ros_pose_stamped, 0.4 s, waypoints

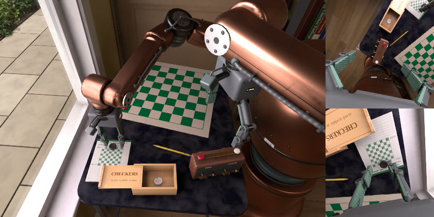R 802 -118 57, -1 1 -100, 93 -36 -1, 50. L 504 81 311, 0 0 -100, 0 -100 0, 138. Camera 752 375 729, -19 -66 -73, -96 27 1
right_pose: {position: {x: 0.8017, y: -0.1177, z: 0.0573}, orientation: {x: -0.826, y: -0.563, z: 0.001, w: 0.005}}
right_gripper: {position: 0.0500}
left_pose: {position: {x: 0.5042, y: 0.0814, z: 0.3109}, orientation: {x: 1.000, y: 0.001, z: 0.000, w: 0.000}}
left_gripper: {position: 0.1380}

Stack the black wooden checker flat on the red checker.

right_pose: {position: {x: 0.8112, y: -0.1297, z: 0.0527}, orientation: {x: -0.828, y: -0.561, z: -0.002, w: 0.000}}
left_pose: {position: {x: 0.5043, y: 0.0813, z: 0.3105}, orientation: {x: 1.000, y: 0.001, z: -0.001, w: 0.000}}
